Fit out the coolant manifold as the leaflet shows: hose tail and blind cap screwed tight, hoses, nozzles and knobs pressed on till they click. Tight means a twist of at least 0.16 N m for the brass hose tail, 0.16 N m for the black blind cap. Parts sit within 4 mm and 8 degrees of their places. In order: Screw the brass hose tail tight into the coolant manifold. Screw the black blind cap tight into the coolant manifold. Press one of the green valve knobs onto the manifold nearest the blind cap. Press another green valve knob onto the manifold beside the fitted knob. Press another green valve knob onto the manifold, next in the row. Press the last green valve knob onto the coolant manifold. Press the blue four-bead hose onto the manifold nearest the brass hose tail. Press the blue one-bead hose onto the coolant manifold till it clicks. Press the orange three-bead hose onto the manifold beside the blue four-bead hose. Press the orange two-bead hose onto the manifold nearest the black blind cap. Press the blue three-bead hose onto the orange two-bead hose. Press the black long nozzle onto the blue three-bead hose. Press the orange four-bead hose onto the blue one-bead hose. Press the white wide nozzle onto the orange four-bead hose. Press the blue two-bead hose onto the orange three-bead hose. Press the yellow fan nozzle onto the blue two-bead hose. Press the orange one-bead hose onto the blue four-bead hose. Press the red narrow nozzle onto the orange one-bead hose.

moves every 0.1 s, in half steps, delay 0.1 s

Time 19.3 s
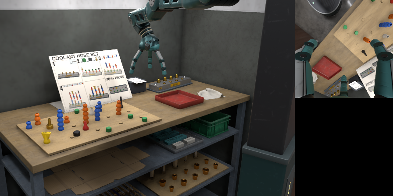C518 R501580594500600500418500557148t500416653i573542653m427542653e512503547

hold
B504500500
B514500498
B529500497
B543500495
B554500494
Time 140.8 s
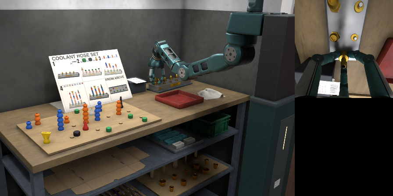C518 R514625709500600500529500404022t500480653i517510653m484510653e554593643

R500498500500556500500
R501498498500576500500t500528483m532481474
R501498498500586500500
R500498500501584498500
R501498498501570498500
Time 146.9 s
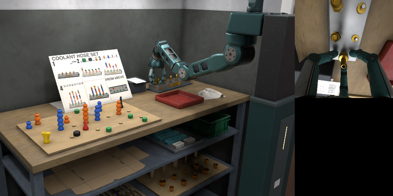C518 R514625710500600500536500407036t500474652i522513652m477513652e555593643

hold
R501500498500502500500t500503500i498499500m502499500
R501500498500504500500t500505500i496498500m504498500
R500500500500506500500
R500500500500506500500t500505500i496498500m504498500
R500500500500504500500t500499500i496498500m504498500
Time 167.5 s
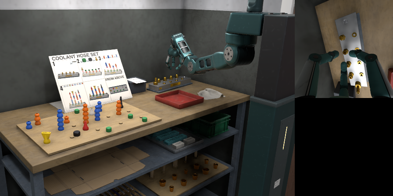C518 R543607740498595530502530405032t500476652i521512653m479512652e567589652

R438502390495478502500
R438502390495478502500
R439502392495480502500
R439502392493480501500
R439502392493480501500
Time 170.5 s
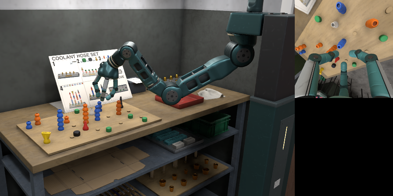C518 R449608572476597494587519455032t500476652i521512653m479512652e525601572

R445518402495478504500
R444530404496488503500
R448550409
R453566416
R463568436
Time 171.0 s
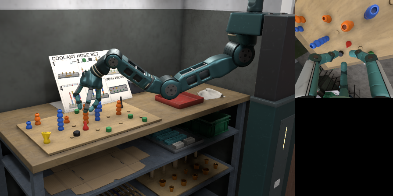C518 R435614547477596488593518468032t500476652i521512653m479512652e522591561

R473556455
R485534478
hold
hold
hold
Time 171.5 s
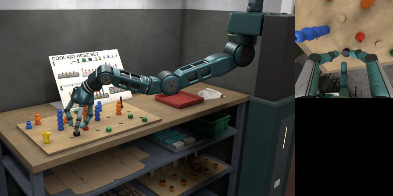C518 R429626536476596488593519468032t500476652i521512653m479512652e521586556

hold
hold
R500500500500498500500
R500506500t500497500i502501499m497502500
R500520496
R501532494
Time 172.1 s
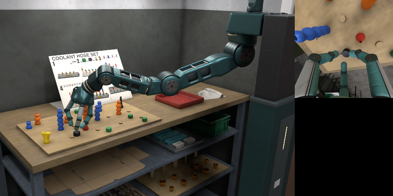C518 R429626536476596487593519469032t500476652i522512653m479512652e521586556

R500532496499498502500
R500524500
R499512502
hold
R500504500i502501501
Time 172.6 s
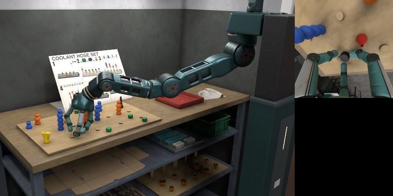C518 R429632535475596487593520469036t500473652i522513651m476514652e522588556

hold
Rt500504500i499499501m503498500
Ri498499501m504498500
Rt500504500
Rt500504500i497499501m504498500
Rt500504500i497498501m504498500
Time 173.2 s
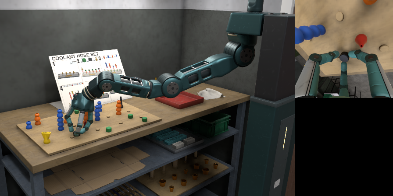C518 R429632535475596487593520469029t500477652i520511652m480512652e522588556

Rt500504500m504498500
Rt500504501i501501501m499500500
Rt500502499i496498498m505497498
Rt500513493i482490490m519489489
Rt500522486i471483480m531482479
Rt500526484i467481475m534480474
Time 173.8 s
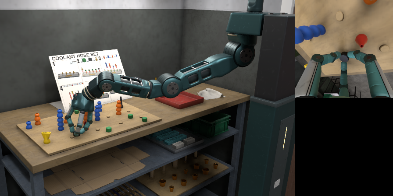C518 R429632535475596487593520469022t500482651i517510652m482510652e522588556

Rt500524486
Rt500522487
Ri468482476m533481476
Rt500514492i470483479m529483480
R500508500t500508496i481489490m518490490
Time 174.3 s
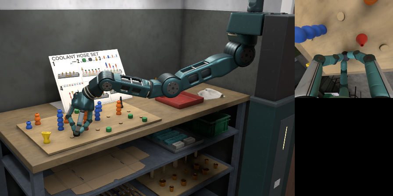C518 R429631535474596486593521469014t500490647i516509651m484509651e522588556

R500504500t500501500i497498499m503498499
R500500500t500499500i501500500m499500500
Rt500498500i501500499m499501500
Rt500497500i501500499m498501500
Rt500497500i501501499m498501500
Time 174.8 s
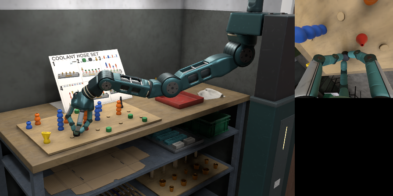C518 R429631535475596487593520469018t500489648i519511652m483510651e522588556

Rt500492502i504502500m495503501
Rt500490503i504503500m493504501
Rt500490503i503502501m494503501
Rt500493503m498501501
Rt500495502
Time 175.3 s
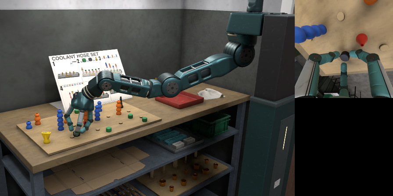C518 R429631535475596487593520469034t500477651i523513652m476514652e522588556

hold
hold
R498500499504496497500
R498502499506490494500
R499502497507484492500
R499504497507484492500
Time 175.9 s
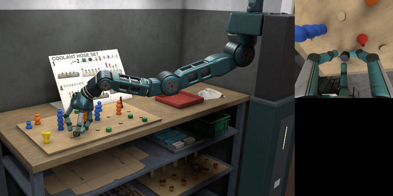C518 R428631535478597488594519473036t500474652i523513652m477513652e521585556

R499504497506488494500
R501504498505492496500
hold
R500502500
Ri501501501
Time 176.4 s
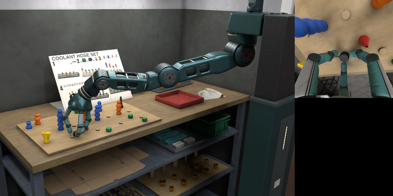C518 R429632535483598491597515483036t500474652i522513652m477513652e519577556

hold
Rt500503500i499499501m502499500
Rt500505500i496498500m504498500
Rt500505500
Rt500505500i496497500m504498500
Rt500505500i496498500m504498500
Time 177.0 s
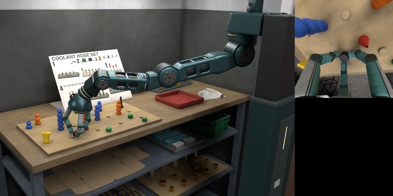C518 R429632535483598491597515483028t500479652i519511652m480511652e519577556

Rt500503500i501500500m504498500
Rt500505498i494496497m507496497
Rt500516491i480489488m520489488
Rt500525486i470482479m529483479
Rt500519490i475486485m524486485
Rt500519490m524486485
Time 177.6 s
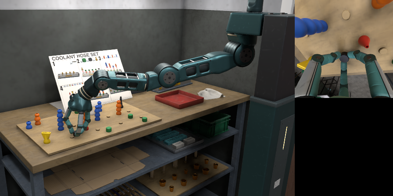C518 R429633535483598491597515483021t500482652i517510651m483510651e519577556

R500500500i475486484m524486484
Rt500520489m525486484
Ri474485483m525486483
Rt500521489m526485483
R500496500t500522488i473484482m527485482
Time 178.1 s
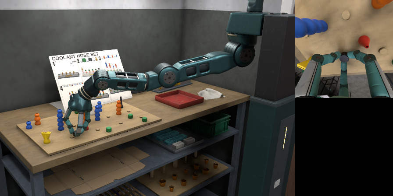C518 R429633535483598491597515483021t500482652i517510651m483510651e519577556

R501474503i472484481m528484481
R504448509t500523487
R515428531500504500500i471483480m529484480
R528424552500506500500t500525485i469482478m530483478
R533422567503508499500t500526484i468481476m532482476
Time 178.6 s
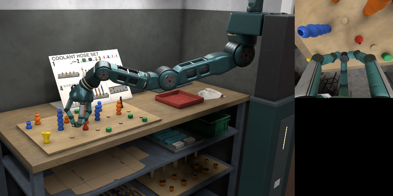C518 R430622539483598491597515481021t500482652i517510651m483510651e519581557

R534424570503508499500m532482476
R533426571503508499500m532482476
R536434575502508497500
R538444583504512497500
R542456588505516498500
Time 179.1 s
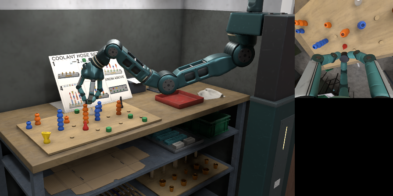C518 R439603557482598494595516474021t500483651i517510651m483510651e520587564

R547474593505520498500
R546486597507524499500
R546496597507524499500
R546500597507524499500
R545500599507524499500
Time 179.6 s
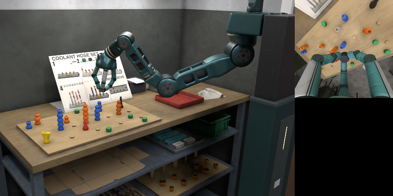C518 R451598581481598502589518458021t500483651i517510651m483510651e521593574

R545500596507524499500
R543502591508524498500
R539506582507522499500
R531512563505516498500
R521518544
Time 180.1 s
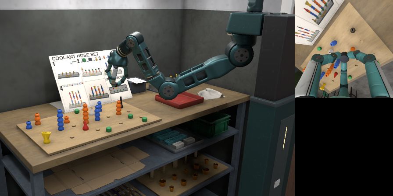C518 R462599604482598512579521442020t500483651i517510651m483510651e524599584

R511514522
hold
hold
B499500500
R502498501 B492500496
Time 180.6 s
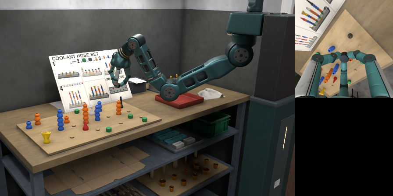C518 R464602609483598513578521441020t500483651i517510651m483510651e526602587

Rt500525485m532483476 B479500489
Rm532483476 B464501480
R507494492m532483476 B451501474
R507494495m532483476 B442502470
Rm532483476 B438502468
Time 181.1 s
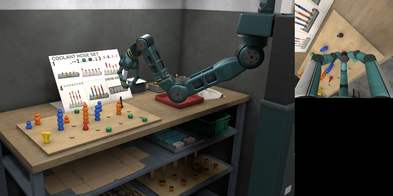C518 R477602605484598514574521436021t500483651i517510651m483510651e536602581

Rm533483476 B439502468
Rm533483476 B444501471
Rm533483476 B452501475
Rm533483476 B464501481
R497502501m533483476 B479500489
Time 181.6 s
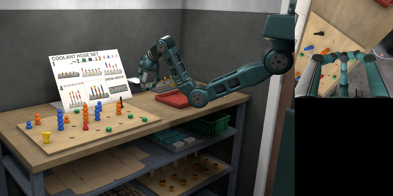C518 R500601596485598516567521429020t500483651i517510651m483510651e556602565

Rm533483476 B492500493
Rm533483476 B500500485
Rm533483476 B501500467
R501500504m533483476 B501500449
R506496502m533483476 B500500437
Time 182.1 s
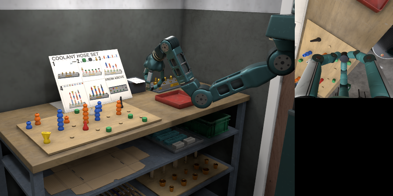C518 R506602603487598517562521424020t500483651i517510651m483510651e561602565

R506496502499500502500m533483476 B500500432
Rm533483476 B500500434
Rm533483476 B500500441
Rm533483476 B500500455
Rm533483476 B500500472
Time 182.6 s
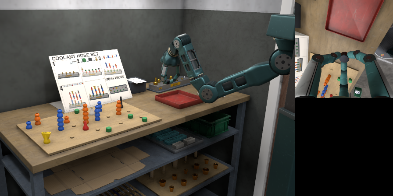C518 R528602631490598519543521412020t500483651i517510651m483510651e572602582

R498498496m533484476 B502500490
R496500496m533484476 B510500500
Rm533484476 B524500502
Rm533484476 B538500500
Rm533484476 B550500500
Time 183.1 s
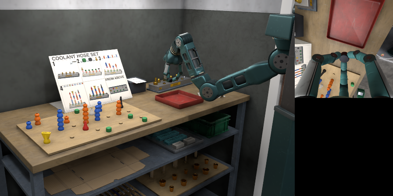C518 R529601639491598520540522411020t500483651i517510651m483510651e574602589

Rm533484476 B558500500
Rm533484476 B563500500
Rm533484476 B564500499
Rm533484476 B562500499
Rm533484476 B555500499
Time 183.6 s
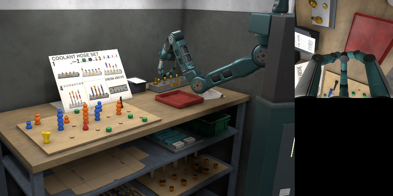C518 R523602670491598519540521411020t500483651i517510651m483510651e568602618

Rm533484476 B546500500
Rm533484476 B534500500
Rm533484476 B519500500
Rm533484476
Rm533484476
